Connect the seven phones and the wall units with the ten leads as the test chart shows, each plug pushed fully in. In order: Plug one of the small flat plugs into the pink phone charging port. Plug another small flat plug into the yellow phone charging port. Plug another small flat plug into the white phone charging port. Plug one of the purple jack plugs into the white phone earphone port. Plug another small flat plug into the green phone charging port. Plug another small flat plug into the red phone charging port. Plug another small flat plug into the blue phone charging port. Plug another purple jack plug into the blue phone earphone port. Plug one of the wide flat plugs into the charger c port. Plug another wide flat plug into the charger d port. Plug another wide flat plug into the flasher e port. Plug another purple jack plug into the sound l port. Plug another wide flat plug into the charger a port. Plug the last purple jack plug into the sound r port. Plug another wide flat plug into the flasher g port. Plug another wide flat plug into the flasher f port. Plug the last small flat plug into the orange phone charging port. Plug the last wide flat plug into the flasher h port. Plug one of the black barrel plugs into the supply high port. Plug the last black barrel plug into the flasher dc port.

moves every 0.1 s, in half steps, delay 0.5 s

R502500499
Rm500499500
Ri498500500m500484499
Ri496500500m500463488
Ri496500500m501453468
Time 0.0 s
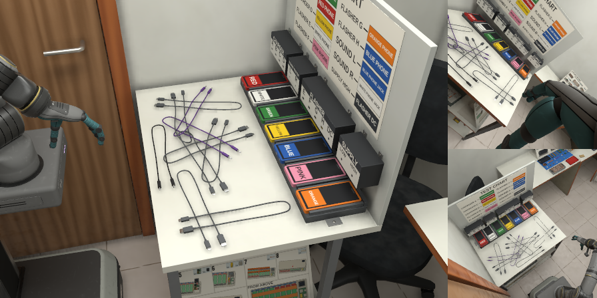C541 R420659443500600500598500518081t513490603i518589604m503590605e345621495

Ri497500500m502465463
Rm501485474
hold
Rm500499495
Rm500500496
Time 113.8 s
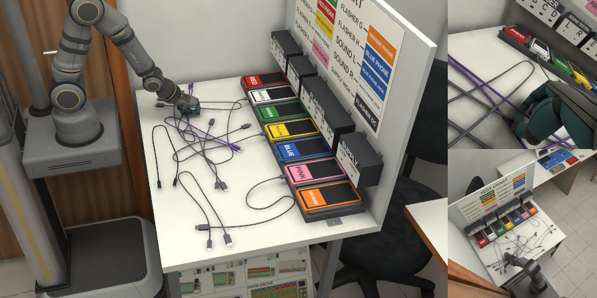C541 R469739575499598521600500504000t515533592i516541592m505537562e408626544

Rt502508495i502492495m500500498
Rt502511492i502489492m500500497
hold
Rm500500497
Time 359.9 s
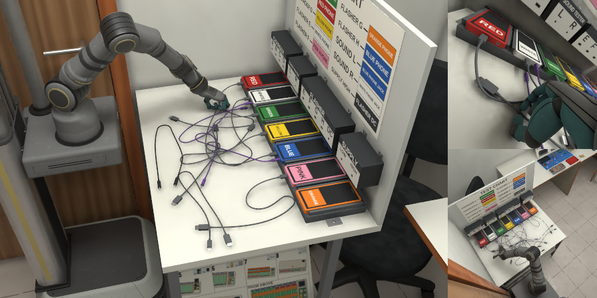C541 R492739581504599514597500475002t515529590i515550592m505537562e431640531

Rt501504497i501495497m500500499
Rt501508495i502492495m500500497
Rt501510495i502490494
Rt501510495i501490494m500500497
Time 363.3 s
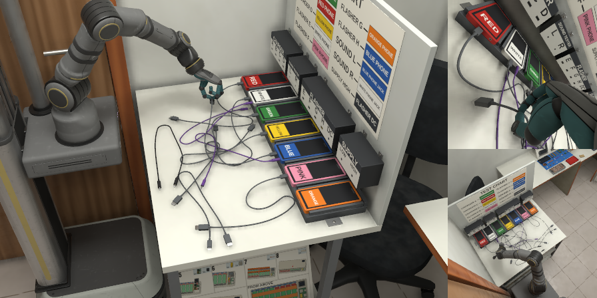C541 R488722572497598480599500485000t515533591i516544592m506538553e421632533

R492500501502492499500
R485500504502482499500
R475502508504472500500
R468502512504464500500
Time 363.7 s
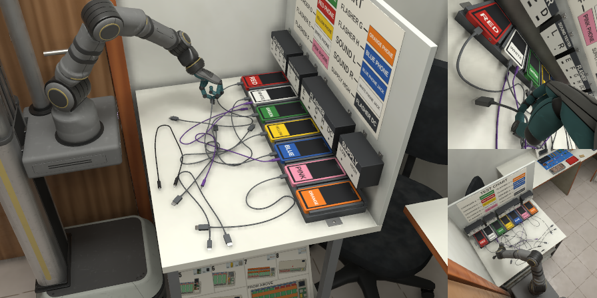C541 R488722572497598480599500485000t515533591i516544592m506538553e421632533

R466504512504460500500
R466508512504458500500
R468514512507458501500
R470520511510460502500e478490490
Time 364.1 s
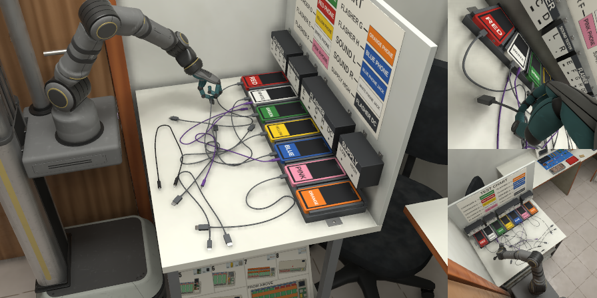C541 R487722573498598480600500492000t515533591i516544592m506538553e420631533

R473528509518464505500e490498482
R476536506524470509500e508506473
R484544503530476513500
R487548501532482514500
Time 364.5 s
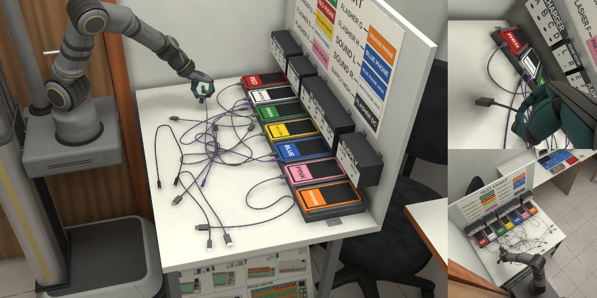C541 R480723575503599484598500519000t515533591i516544592m506538553e412626532

R491546499530488513500
R495538498524492511500
R499532498516496506500
R501530497
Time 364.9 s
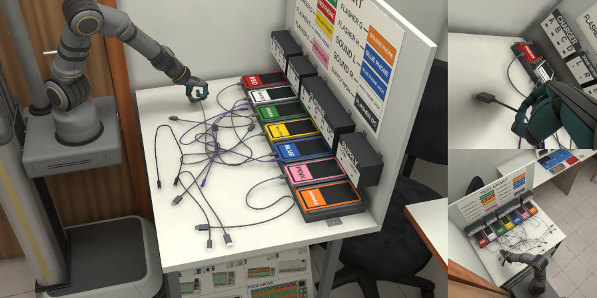C541 R476728577502600494593500536000t515533591i516544592m506538553e411626530

R500522500
hold
hold
hold
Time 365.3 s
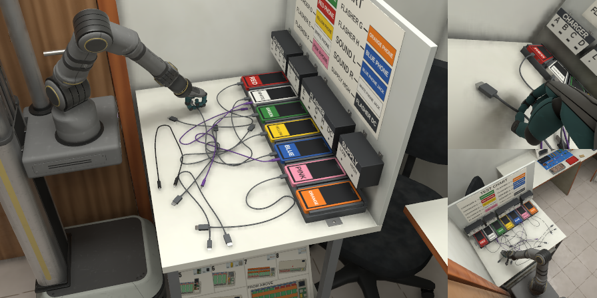C541 R475736578495599510590500543000t515533591i516544592m506538553e418632519

hold
hold
Ri501495497
Rt500502498i500499498m500500502
